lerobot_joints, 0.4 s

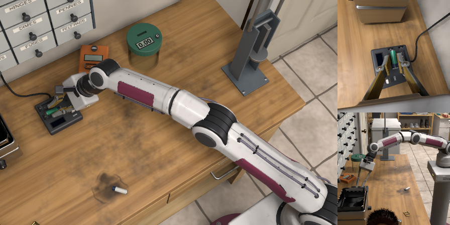R joints -27 65 38 26 47 -78, 742 467 61, 33 53 -78, 94 -6 35, 20. Camera 73 590 1319, 33 -30 -89, -56 -83 8
{"j1.pos": -27.0, "j2.pos": 64.5, "j3.pos": 37.6, "j4.pos": 26.1, "j5.pos": 47.0, "j6.pos": -78.1, "grip.pos": 14}

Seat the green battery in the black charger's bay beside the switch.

{"j1.pos": -27.2, "j2.pos": 62.5, "j3.pos": 39.7, "j4.pos": 26.0, "j5.pos": 46.9, "j6.pos": -77.9, "grip.pos": 14}
